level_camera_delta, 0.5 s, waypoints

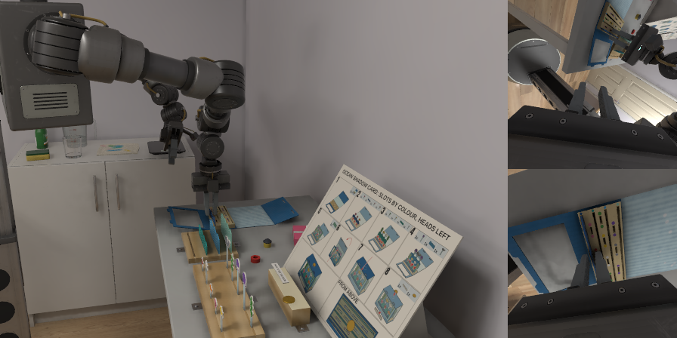R -123 571 1380, 0 100 0, 97 0 25, 13. L -269 460 1573, 9 56 -82, 31 -80 -51, 25. Base. Camera 602, 0 30 95, 100 -1 0

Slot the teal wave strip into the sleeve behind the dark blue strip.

R498480491500500500500 L500500500 B500500500
